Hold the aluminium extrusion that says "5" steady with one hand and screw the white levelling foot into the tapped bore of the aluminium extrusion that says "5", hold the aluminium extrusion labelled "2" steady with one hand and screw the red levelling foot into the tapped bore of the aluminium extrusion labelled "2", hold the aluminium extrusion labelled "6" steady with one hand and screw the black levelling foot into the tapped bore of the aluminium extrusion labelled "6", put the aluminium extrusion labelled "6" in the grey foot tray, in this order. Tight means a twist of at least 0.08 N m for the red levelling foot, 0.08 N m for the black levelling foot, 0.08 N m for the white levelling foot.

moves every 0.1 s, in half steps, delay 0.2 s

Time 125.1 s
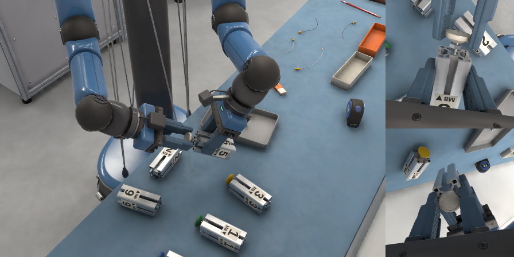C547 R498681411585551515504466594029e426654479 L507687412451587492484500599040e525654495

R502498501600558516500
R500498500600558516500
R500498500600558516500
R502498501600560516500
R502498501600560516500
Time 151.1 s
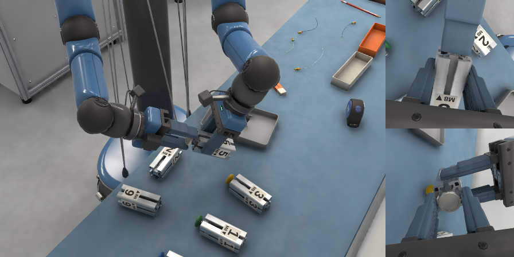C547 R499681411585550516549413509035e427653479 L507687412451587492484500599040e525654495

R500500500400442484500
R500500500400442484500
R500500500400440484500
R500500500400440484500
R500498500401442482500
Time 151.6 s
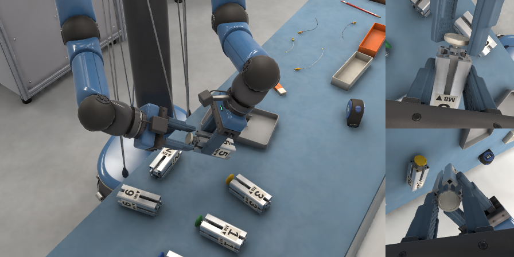C547 R499681411584552515506464593035e427654479 L507687412451587492484500599040e525654495

R499498502401442482500
R497500501400442484500
R500500500400442484500
R500498500400442484500
R500498500400440484500
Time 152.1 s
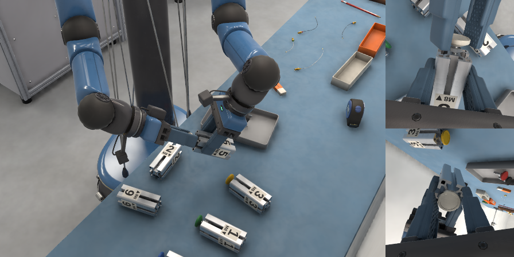C547 R499681411584552513456554571035e427654480 L507687412451587492484500599040e525654495

R500498500407444483500
R500498500442466490500
hold
hold
R502500501500500500500
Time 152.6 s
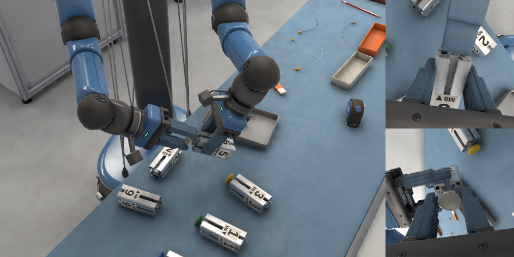C547 R499681411585551512449586494035e426655481 L507687412451587492484500599040e525654495

hold
R499498502
hold
hold
R500500500500500500492
hold
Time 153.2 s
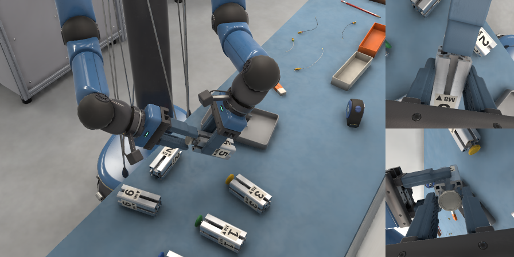C547 R499681411585551512449586494035e426655481 L507687412451587492484500599040e525654495

R500498500
hold
R499498502506504501500
R499498502542524506500
R499498502579548512500
R500498500598558515500
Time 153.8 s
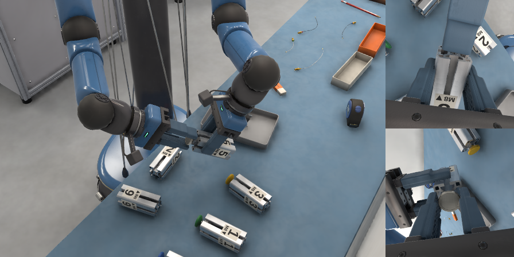C547 R499681411585551512449586495029e426655481 L507687412451587492484500599040e525654495

R499500502600558516500
R499498502600558516500
R499498502600558516500
R501498503600558516500
R501498503600558516500
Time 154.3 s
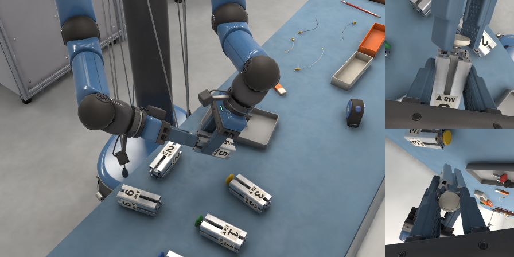C547 R499681411584552513461541582029e427654480 L507687412451587492484500599040e525654495

R499498502600558516500
R499498502600558516500
R499498502600558516500
R501498503600558516500
R501498503600558516500
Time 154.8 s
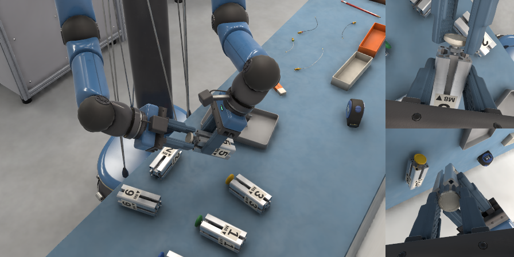C547 R499681411584552515509458590029e427653479 L507687412450586492484500599040e525654495

R501498503600558516500
R501498503602558517500
R501498503602558517500
R502498501600558516500
R502498501600558516500
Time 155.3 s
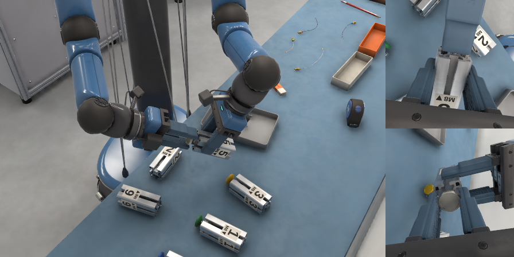C547 R500681411586549516551414491029e427653479 L507687412450586492484500599040e525654495

R499496502600558516500
R499496502600558516500
R502498501600558516500
R502498501600558516500
R499498502600558516500
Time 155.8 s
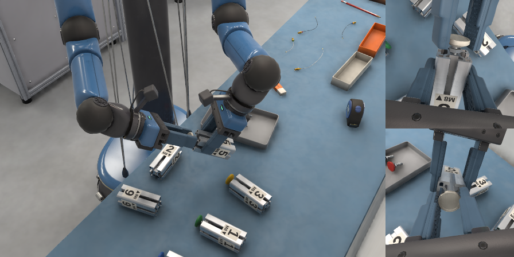C547 R500681411587548514529475407029e426654480 L507687412450586492484500599040e525654494

R499498502600558516500
R500498500600558516500
R500498500594554515500
R500498500558534510500
hold
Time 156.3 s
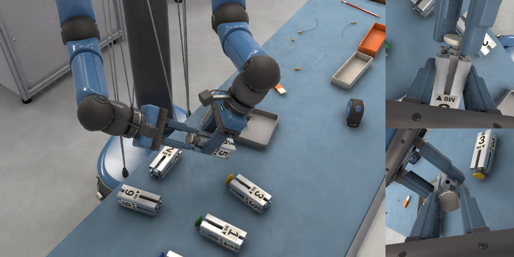C547 R500681411586549512473564428029e426655481 L507687412450586492484500599040e525654495

hold
hold
R499498502501500498506
hold
hold
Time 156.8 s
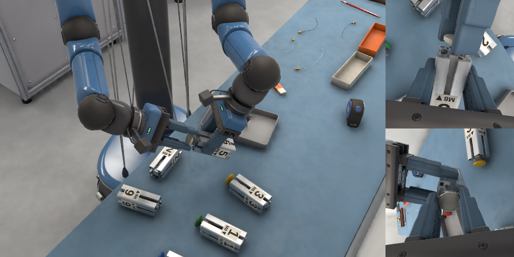C547 R500681411586550511461578451029e426655481 L507687412450586492484500599040e525654495

hold
hold
hold
R500500500477486497500
R502500501436462489500
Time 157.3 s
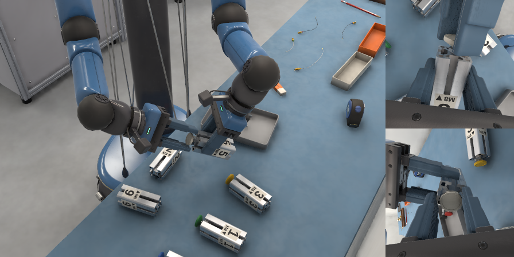C547 R500681411586550512461578451035e426655481 L507687412451587492484500599040e525654495

R501498503409446484500
R499498502402442485500
R499498502400442484500
R499500502400440484500
R499500502400440484500
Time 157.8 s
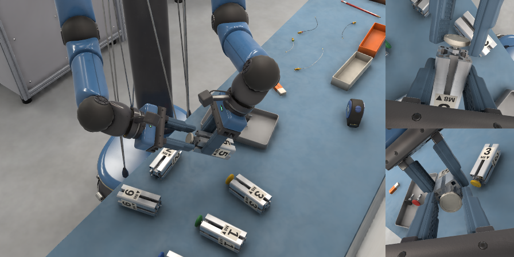C547 R500681411586549513499527404035e426655480 L507687412451587492484500599040e525654495

R500500500401440482500
R499500502401440482500
R499500502400442484500
R500500500400442484500
R500500500400440484500
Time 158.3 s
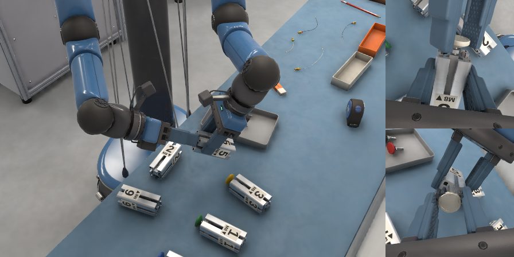C547 R500681411586549516547438437035e427653479 L507687412451587492484500599040e525654495

R499498502400440484500
R499500502400440484500
R500500500400440484500
R500500500401440482500
R500500500401442482500
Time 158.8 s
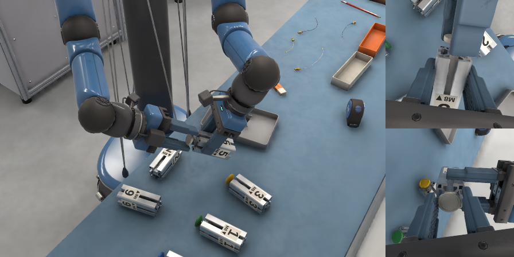C547 R500681411584552516541419542035e427653478 L507687412451587492484500599040e525654495

R500500500400442484500
R500498500400440484500
R500498500400442484500
R500500500400442484500
R500500500400440484500
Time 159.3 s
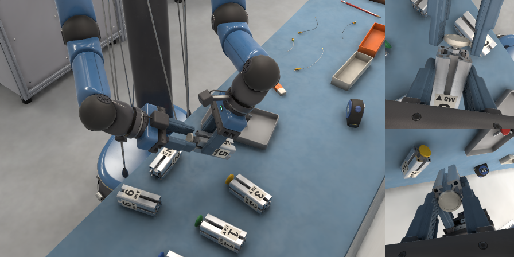C547 R500681411584553514488492599035e427653479 L507687412451587492484500599040e525654495

R500500500401440482500
R500500500401442482500
R500498500400442484500
R500498500400442484500
R500498500423454487500
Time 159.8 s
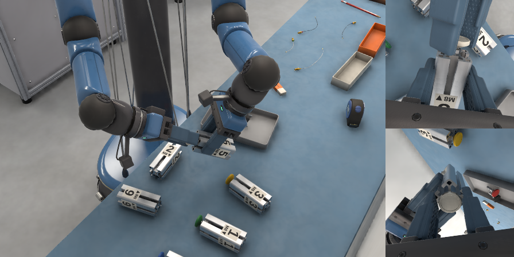C547 R500681411585552512449574544035e427655480 L507687412451587492484500599040e525654495

R499498502464478495500
hold
R500500500
R500500500
hold
R499500502500500500492
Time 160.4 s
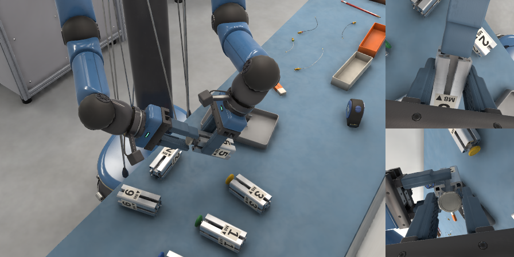C547 R500681411585551511449586493035e427655481 L507687412451587492484500599040e525654495

hold
hold
R500498500
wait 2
R500498500523514503500
R499498502562538510500
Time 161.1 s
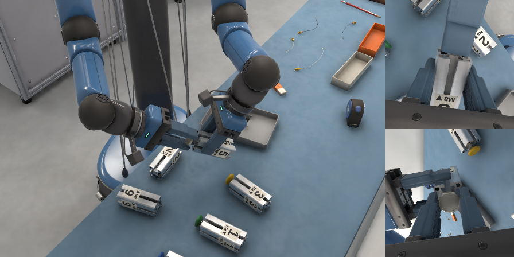C547 R500681411585551511449586494029e427655480 L507687412451587492484500599040e525654495

R499500502589554515500
R499500502598558515500
R500498500600558516500
R500498500600558516500
R501498503600560516500
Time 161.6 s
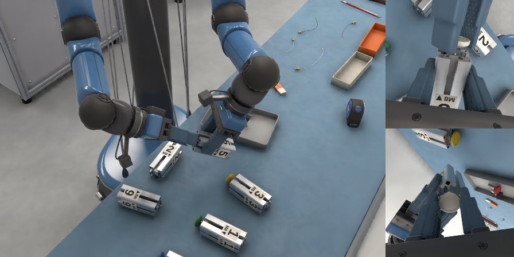C547 R500681411584552512454558568029e427654480 L507687412451587492484500599040e525654494

R501498503600560516500
R499498502600558516500
R500498500600558516500
R500498500600560516500
R500498500600560516500
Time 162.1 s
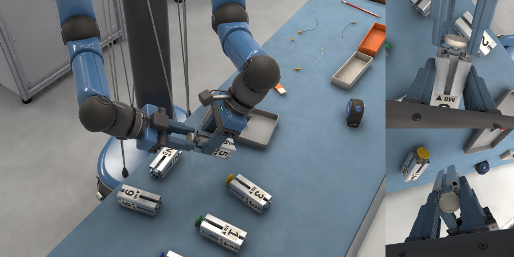C547 R500681411584552515497476597029e427653479 L507687412451587492484500599040e525654494

R502498501600558516500
R500496500600558516500
R500496500600560516500
R500498500599560518500
R500498500600558516500
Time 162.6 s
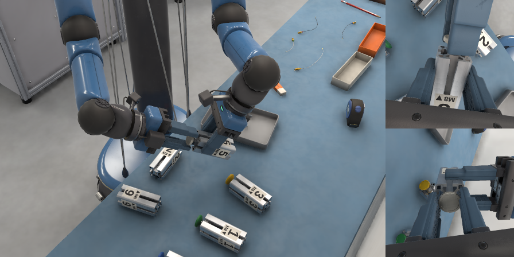C547 R500681411585550517545414525029e427653478 L507687412451586492483500599040e525654495

R500498500600558516500
R501498498600558516500
R501498498600560516500
R500498500600560516500
R500498500600558516500
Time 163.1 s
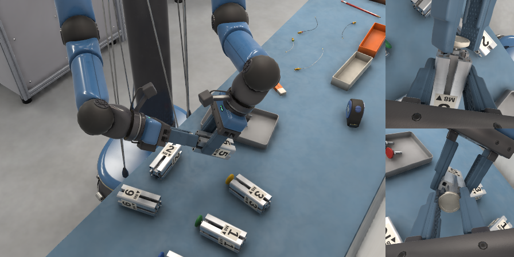C547 R500681411587548515538458418029e427653479 L507687412451587492483500599040e525654495

R500498500600558516500
R500500500599560518500
R500500500600560516500
R500500500600558516500
R500498500577544513500
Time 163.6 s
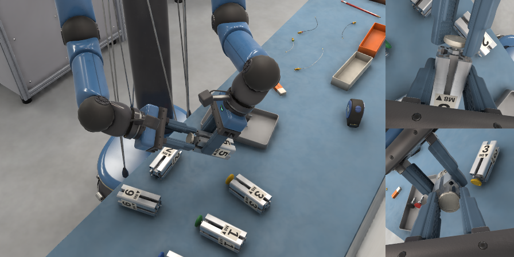C547 R500681411586549512484549415029e426655480 L507687412451587492484500599040e525654495

R500498500537522506500
hold
hold
R500498500500500500506
hold
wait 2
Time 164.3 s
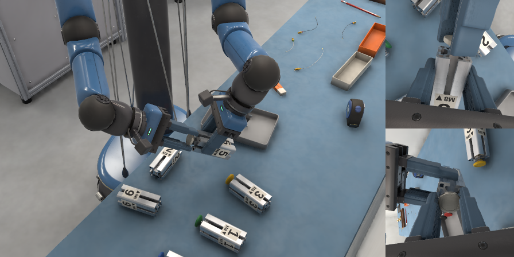C547 R500681411586550511461578452029e427655481 L507687412451587492483500599040e525654495

hold
hold
R499500502492496498500
R499500502459476492500
R499498502423454487500
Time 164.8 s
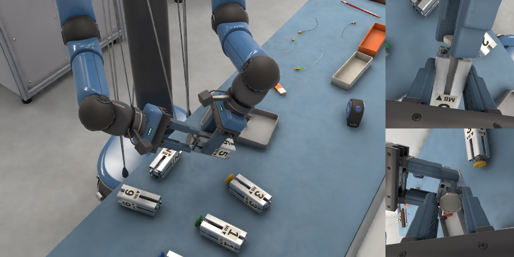C547 R500681411586550511461578451035e427655480 L507687412451587492484500599040e525654495

R499498502406446485500
R499498502405444484500
R501500503405444484500
R501500503405444484500
R499500502405444484500
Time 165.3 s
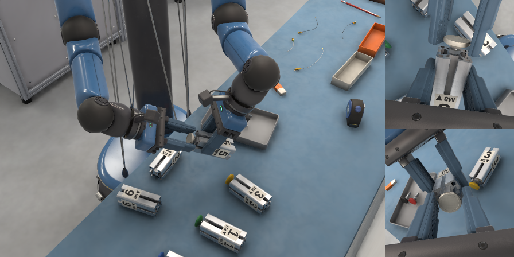C547 R500681411587548513503521402035e426655480 L507687412451587492484500599040e525654495

R499498502405444484500
R499498502406442485500
R499500502406442485500
R499500502406444482500
R499500502406444482500
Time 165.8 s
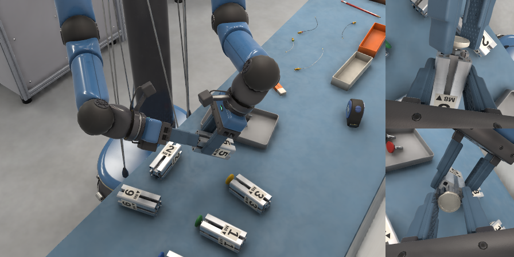C547 R500681411586548517547437439035e427653478 L507687412451587492484500599040e525654495

R499500502405444484500
R499500502405444484500
R499500502405444484500
R500500500405444484500
R499500502405444484500
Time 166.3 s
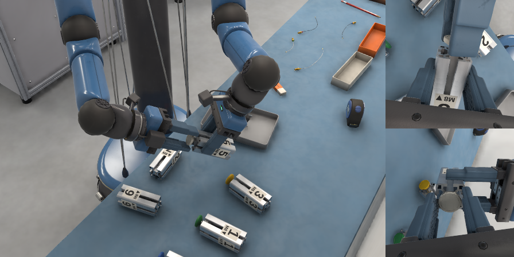C547 R500681411585550518541417539035e427653478 L507687412451587492484500599040e525654495

R499500502405444484500
R500500500405444484500
R498498499405444484500
R498500499405444484500
R500500500405444484500
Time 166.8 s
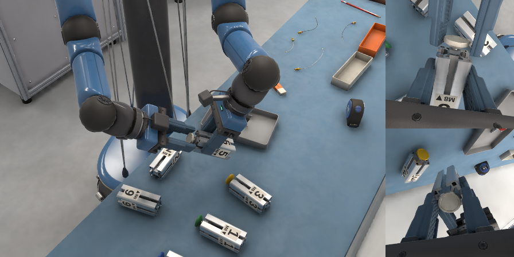C547 R500682411583553515492484598035e427653479 L507687412451587492484500599040e525654495

R500500500405444484500
R500498500405444484500
R500498500406444482500
R499500502412448483500
R499500502444468491500
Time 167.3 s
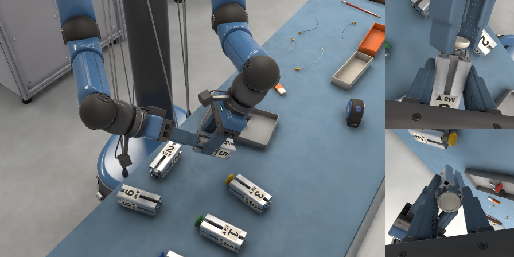C547 R500681411584553512450567555035e427654480 L507687412451587492484500599040e525654495

hold
R500498500498498499500
hold
hold
R500500500500500500492
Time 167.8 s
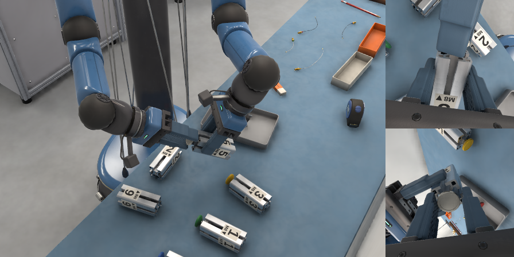C547 R500682411585552512447583519035e427655481 L507687412451587492484500599040e525654495

hold
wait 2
R499500502506504501500
R499500502539524507500
R499500502574544514500
R499500502591552516500
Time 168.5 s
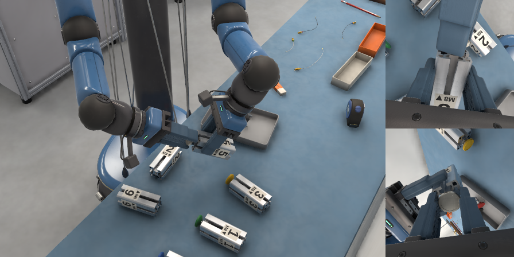C547 R500682411585551512447582521029e427655481 L507687412451587492484500599040e525654495

R499500502594554515500
R499500502594554515500
R499498502594554515500
R499498502593554517500
R501498503593554517500
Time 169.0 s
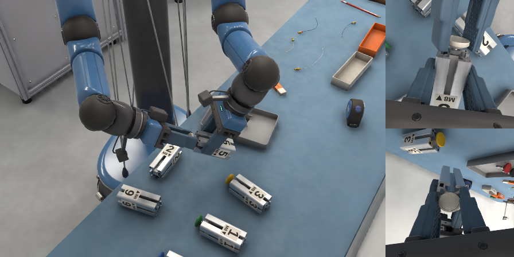C547 R500682411584552513464535587029e427654479 L507687412451587492484500599040e525654495

R501498503594554515500
R501498503594554515500
R499498502594554515500
R499498502594554515500
R499498502594554515500
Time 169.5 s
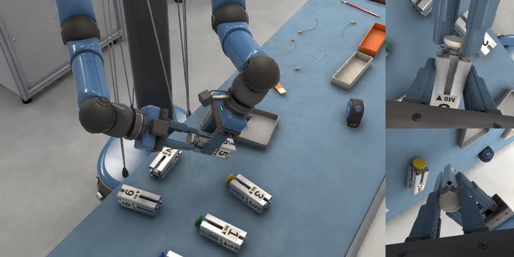C547 R500682411584551516520442579029e427653478 L507687412451587492484500599040e525654495

R501498503593554517500
R502498501593554517500
R500498500592554514500
R500500500594554515500
R500498500594554515500
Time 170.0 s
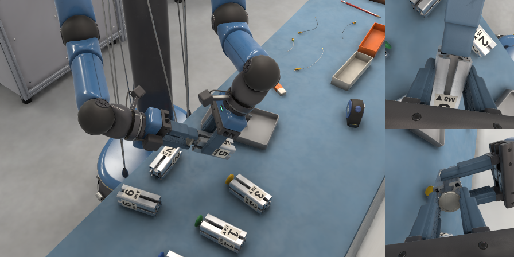C547 R500681411586549517551415488029e427653478 L507687412450586492484500599040e525654495

R500498500594556515500
R500498500587552514500
R501498503554532508500
L500498500498498499500
hold
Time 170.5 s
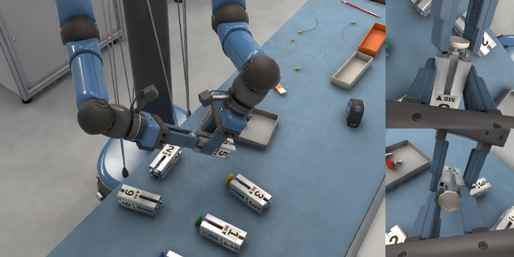C547 R500681411587548514534463414030e426654480 L507687412450587492484500599040e525654494

hold
R499500502502500501493
hold
R499500502500500500500
hold
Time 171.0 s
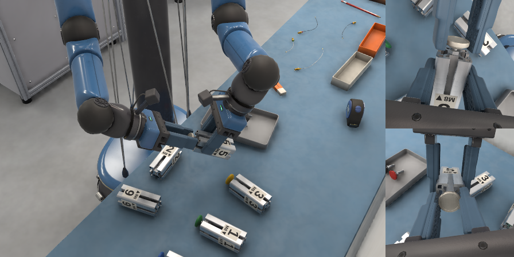C547 R500681411587548514527478406029e426654480 L507687412451587492483500599040e525654495

R499500502500500500504
hold
R500500500512506502500
R500500500533518506500
R500498500549528510500
R500498500553532510500 L500498500
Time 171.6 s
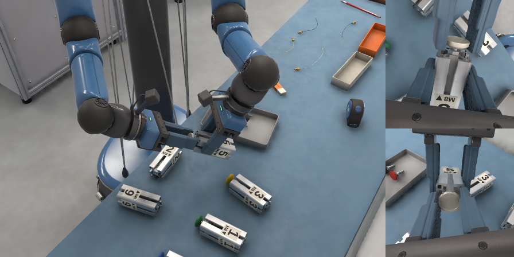C547 R500681411587547514526481405029e426654480 L507687412451587492484500599040e525654494

R499500502554532508500
R499500502554532508500
R500498500541526508500 L500498500496498500500
R500500500520512504500
R500500500
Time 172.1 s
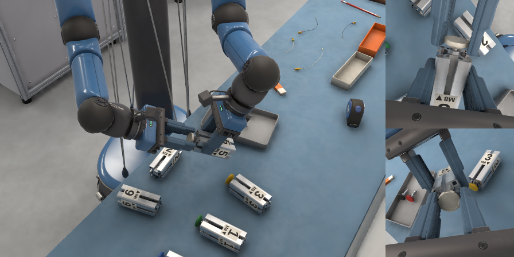C547 R500681411587548513498529404030e426655480 L507687412451587492484499599040e525654494

hold
hold
R500498500500502500515
hold
hold
hold
